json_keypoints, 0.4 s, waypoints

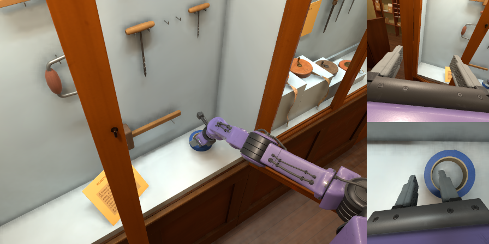R 549 -692 834, 47 -30 -83, -54 -84 0, 42. L 491 262 1462, 88 -48 -7, -48 -87 -6, 94. Camera 416 207 1947, 14 -66 -74, -98 -21 0
{"right": {"points": [492.8, -656.4, 933.9, 565.8, -665.9, 834.2, 532.5, -718.3, 834.1]}, "left": {"points": [385.9, 319.5, 1470.5, 463.5, 212.3, 1458.8, 518.5, 311.9, 1465.3]}}

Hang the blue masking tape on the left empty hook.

{"right": {"points": [501.1, -662.4, 893.6, 574.2, -671.9, 794.0, 540.9, -724.3, 793.9]}, "left": {"points": [385.9, 319.1, 1470.6, 463.5, 211.9, 1459.0, 518.4, 311.5, 1465.5]}}
